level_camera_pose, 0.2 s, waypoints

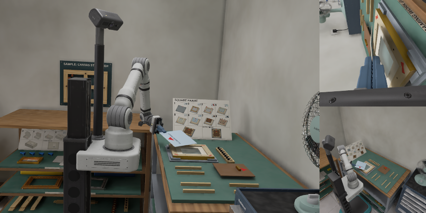R 49 449 1795, 54 26 -80, -15 97 21, 0. Base. Camera 567, 1 16 99, 100 -5 0
R512612699554526420485597521000 B500500500

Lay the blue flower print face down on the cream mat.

R516612694525526407493596526000
